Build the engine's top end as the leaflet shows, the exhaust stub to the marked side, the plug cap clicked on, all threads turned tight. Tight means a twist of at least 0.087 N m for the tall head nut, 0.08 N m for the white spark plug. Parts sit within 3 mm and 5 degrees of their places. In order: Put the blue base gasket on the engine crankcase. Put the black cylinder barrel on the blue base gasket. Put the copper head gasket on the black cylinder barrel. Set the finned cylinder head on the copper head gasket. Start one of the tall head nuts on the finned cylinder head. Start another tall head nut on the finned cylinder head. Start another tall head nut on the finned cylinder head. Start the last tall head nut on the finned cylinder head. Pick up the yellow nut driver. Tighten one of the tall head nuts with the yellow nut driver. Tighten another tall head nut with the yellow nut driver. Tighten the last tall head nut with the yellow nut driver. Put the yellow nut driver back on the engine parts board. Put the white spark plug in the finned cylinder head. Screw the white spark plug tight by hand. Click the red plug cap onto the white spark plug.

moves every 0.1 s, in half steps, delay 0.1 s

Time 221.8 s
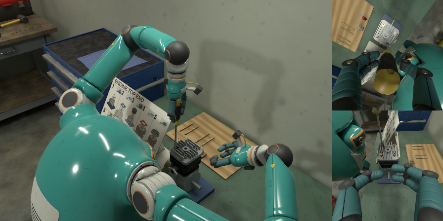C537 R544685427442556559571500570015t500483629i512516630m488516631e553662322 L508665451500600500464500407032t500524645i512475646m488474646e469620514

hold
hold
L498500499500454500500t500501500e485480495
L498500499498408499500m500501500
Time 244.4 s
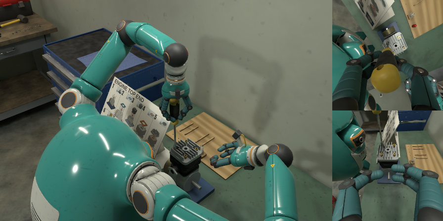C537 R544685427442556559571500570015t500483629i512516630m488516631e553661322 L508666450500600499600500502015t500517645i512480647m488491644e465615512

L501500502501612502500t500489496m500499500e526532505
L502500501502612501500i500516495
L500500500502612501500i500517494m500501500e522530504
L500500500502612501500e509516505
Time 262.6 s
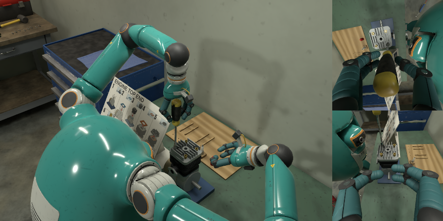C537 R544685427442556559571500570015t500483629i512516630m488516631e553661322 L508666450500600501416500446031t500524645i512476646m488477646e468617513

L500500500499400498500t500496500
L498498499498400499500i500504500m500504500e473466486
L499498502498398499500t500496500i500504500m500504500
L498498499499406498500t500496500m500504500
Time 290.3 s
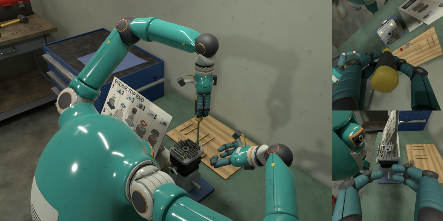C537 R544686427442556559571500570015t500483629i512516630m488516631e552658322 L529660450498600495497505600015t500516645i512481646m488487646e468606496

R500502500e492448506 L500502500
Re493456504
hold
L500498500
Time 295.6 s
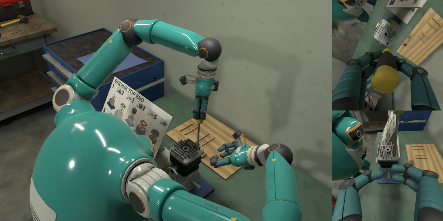C537 R544685427442556559571500570015t500483629i512516630m488516631e550647323 L530662450496600498534503594015t500516645i512481646m488487646e471606495

L501498498502542501500
L501500498502550501500
L499500496499548502500
L501500498500530500500
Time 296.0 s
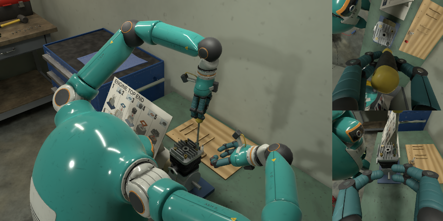C537 R544685427442556559571500570015t500483629i512516630m488516631e550646323 L530661449496600499557503582015t500516645i512481646m488487646e472608495

hold
L500500500
hold
L500500500500502500500
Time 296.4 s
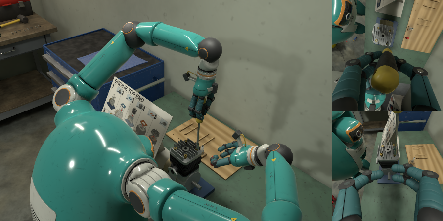C537 R544685427442556559571500570015t500483629i512516630m488516631e550646323 L530661449496600500567503574015t500516645i512481646m488487646e473609495

L498500499499510502500
L498500499499518502500
L498502499500518500500
L498502499500514500500
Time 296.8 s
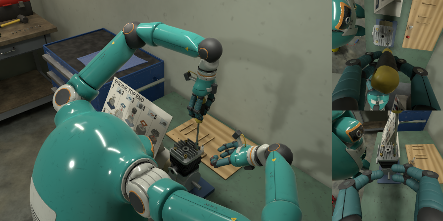C537 R544685427442556559571500570015t500483629i512516630m488516631e550646323 L530662449495600500572504569015t500516645i512481646m488487646e473609495

L500500500500508500500
hold
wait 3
L500502500
hold
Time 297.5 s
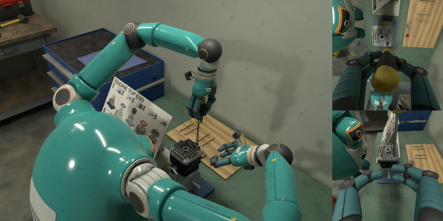C537 R544685427442556559571500570015t500483629i512516630m488516631e550646323 L530662449495600500577504564015t500516645i512481646m488487646e474610496

hold
hold
L502498501
hold
hold
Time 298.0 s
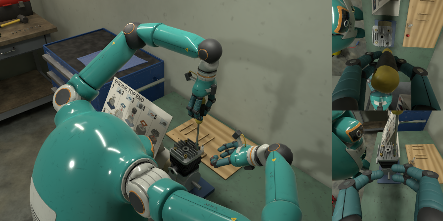C537 R544685427442556559571500570015t500483629i512516630m488516631e550646323 L530662449495600500576504564015t500516645i512481646m488487646e474610496

L500500500
hold
hold
L499500502
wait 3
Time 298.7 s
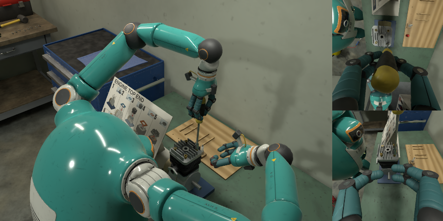C537 R544685427442556559571500570015t500483629i512516630m488516631e550646323 L530662449495600500576504564015t500516645i512481646m488487646e474610496

L500502500
hold
L500502500
L500504500
hold
L500506500
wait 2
L500506500502508501500
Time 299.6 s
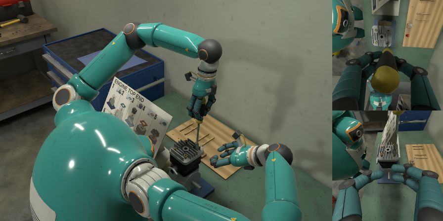C537 R544685427442556559571500570015t500483629i512516630m488516631e550646323 L530662449496600500576504564015t500516645i512481646m488487646e474610496

L499506498502516501500
L499506498500520500500
L501506498500520500500
L500506500500520500500
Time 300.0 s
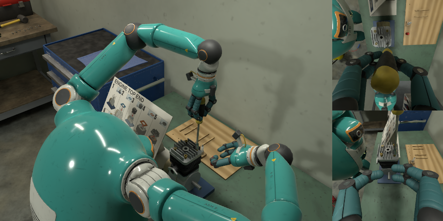C537 R544685427442556559571500570015t500483629i512516630m488516631e550646323 L530662449496600501583503556015t500516645i512481646m488487646e474611496

L500506500500520500500
L498506499501520502500
L498506499501518502500
L501506498500518500500
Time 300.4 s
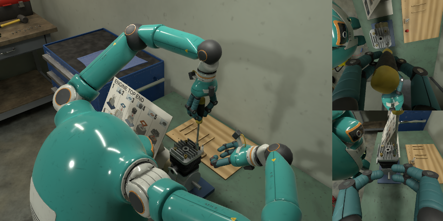C537 R544685427442556559571500570015t500483629i512516630m488516631e550646323 L529662449496600501589503545015t500516645i512481645m488487646e475612496

L500506500500518500500
L500506500500512500500
hold
hold
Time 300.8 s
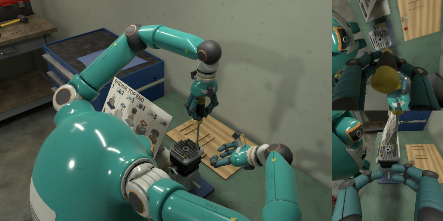C537 R544685427442556559571500570015t500483629i512516630m488516631e550646323 L529662448496600502594503534015t500516645i512481645m488487646e475612496

hold
L500506500500508500500
L500506500502516501500
L500506500501520502500
L500506500499520502500
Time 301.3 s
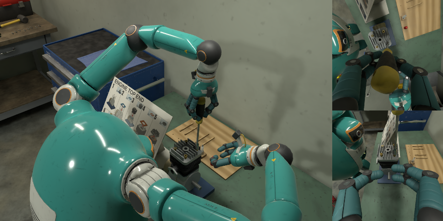C537 R544685427442556559571500570015t500483629i512516630m488516631e550646323 L529662448496600502596503529015t500516645i512481645m488487646e475612496

L500506500500518500500
L498506499500518500500
L498506499500520500500
L500506500502520501500
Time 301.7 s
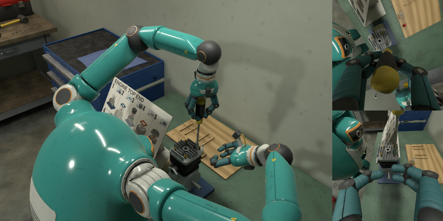C537 R544685427442556559571500570015t500483629i512516630m488516631e550646323 L529662448496600502598503517015t500516645i512481645m488487646e476613497

L500506500502518501500
L500506500499518502500
L500506500499512502500
hold
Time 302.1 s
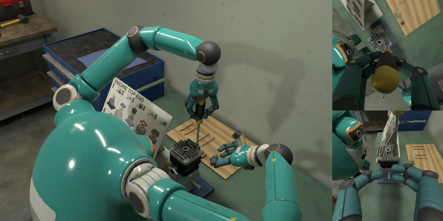C537 R544685427442556559571500570015t500483629i512516630m488516631e550646323 L529662448497600503600503502015t500516645i512481646m488487646e476614497

hold
L500502500
L499500502
hold
L500500500
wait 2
L500500500500508500500
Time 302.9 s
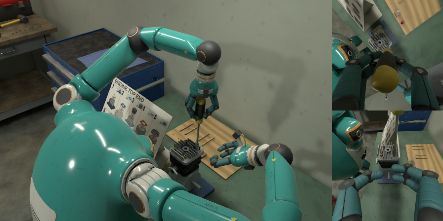C537 R544685427442556559571500570015t500483629i512516630m488516631e550646323 L529662448496600503600504500015t500516645i512481646m488487646e477614497

L500500500500514500500
L498500499500518500500
L498500499500518500500
L500500500500518500500
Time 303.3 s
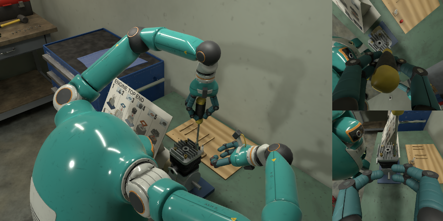C537 R544685427442556559571500570015t500483629i512516630m488516631e550647323 L529662448497600503600503491015t500516645i512481646m488487646e477615497

L500500500500518500500
L498500499500518500500
L498500499502516501500
hold
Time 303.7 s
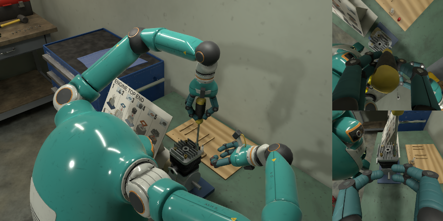C537 R544685427442556559571500570015t500483629i512516630m488516631e550646323 L529662448498600503597503478015t500516645i512481646m488487646e477615498

L500500500500504500500
L500500500
hold
hold
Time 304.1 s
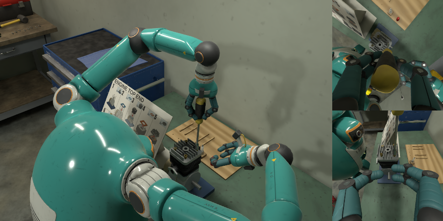C537 R544685427442556559571500570015t500483629i512516630m488516631e550646323 L529662448498600504596503473015t500516645i512481646m488487646e477616498

L500502500
hold
L500504500
hold
L500506500
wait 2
L500504500
L500502500
L500502500500508500500
L500502500500516500500
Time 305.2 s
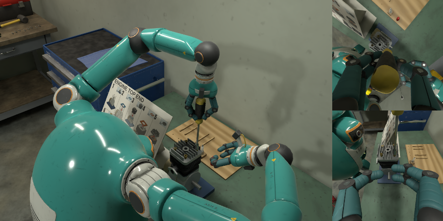C537 R544686427442556559571500570015t500483629i512516630m488516631e550646323 L529662448498600504596503473015t500516645i512481646m488487646e477616498

L500502500499520502500
L498502499499520502500
L500502500500514500500
hold
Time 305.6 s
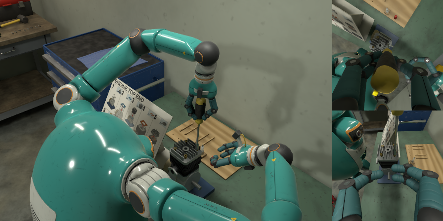C537 R544685427442556559571500570015t500483629i512516630m488516631e550646323 L528662447498600504592503460015t500516645i512481646m488487646e478617498

hold
L498500499502508501500
L498500499502516501500
L498500499500520500500
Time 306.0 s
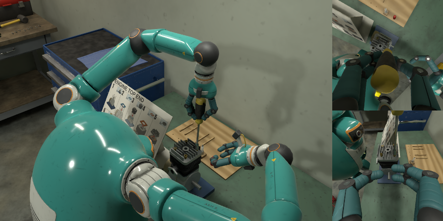C537 R544685427442556559571500570015t500483629i512516630m488516631e550646323 L528662448498600504590503457015t500516645i512481646m488487646e478617498

L499500502500520500500
L499500502500514500500
hold
hold
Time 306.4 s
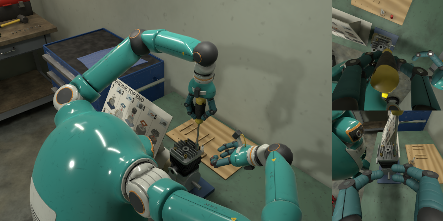C537 R544685427442556559571500570015t500483629i512516630m488516631e550646323 L528662448499600504584503445015t500516645i512481646m488487646e478617499

L500500500500508500500
L498500499500516500500
L498502499500520500500
L500502500502520501500
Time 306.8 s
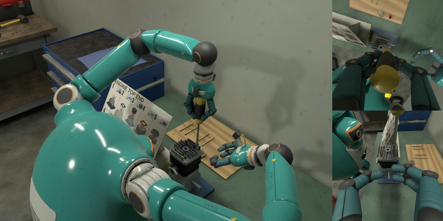C537 R544685427442556559571500570015t500483629i512516630m488516631e550646323 L528662447500600504579503439015t500516645i512481646m488487646e478618499

L500500500501512502500
L500500500499504502500
hold
hold
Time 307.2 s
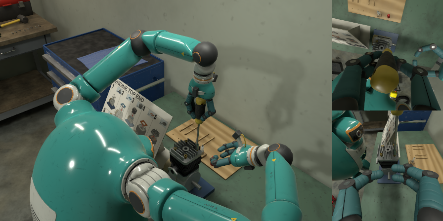C537 R544685427442556559571500570015t500483629i512516630m488516631e550646323 L528662447499600504574504433015t500516645i512481646m488487646e479618499

L498500499500508500500
L498502499500518500500
L500502500500522500500
L499500502500520500500
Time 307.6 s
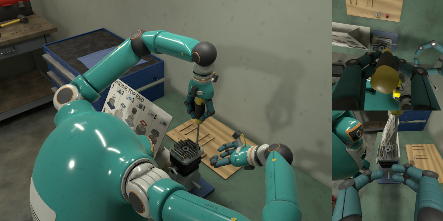C537 R544685427442556559571500570015t500483629i512516630m488516631e550646323 L528662447500600504568503427015t500516645i512481646m488487646e479619500

L500500500502512501500
hold
hold
hold
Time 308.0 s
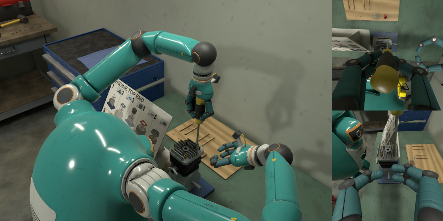C537 R544685427442556559571500570015t500483629i512516630m488516631e550646323 L528662447500600505563504422015t500516645i512481646m488487646e479619500

L499502502500508500500
L498502501500518500500
L498500501500522500500
L500500500500520500500t500484493i500517494m500504499e497500503
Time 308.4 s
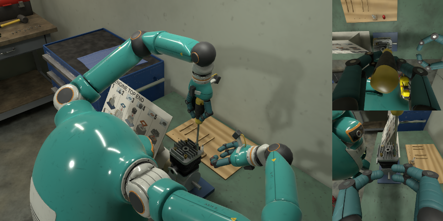C537 R544685427442556559571500570015t500483629i512516630m488516631e550646323 L527662448501600505556503417015t500516645i512481646m488487646e479620500

L500502500500512500500
hold
hold
hold
L500500500500508500500e494490498
